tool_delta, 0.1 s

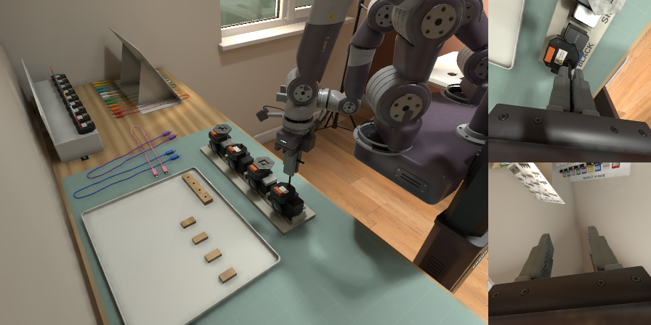R 130 465 971, -95 1 31, -31 1 -95, 50. L 120 497 607, 0 100 -1, 65 1 76, 8. Base. Camera 657, 0 62 79, 100 0 0

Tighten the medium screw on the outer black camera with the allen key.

R500500500 L500500503500500500492 B500500500
